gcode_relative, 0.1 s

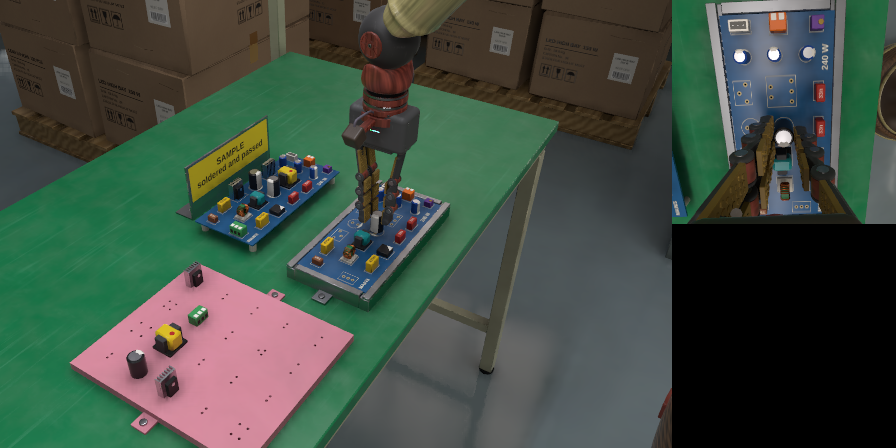R 673 11 69, 0 0 -100, -98 -18 0, 20. Camera 169 679 659, 53 -60 -60, -74 -67 1

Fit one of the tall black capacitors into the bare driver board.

G91 G1 X0.3 Y-0.1 Z-1.1 A0.0 B0.0 C0.0 S17.0
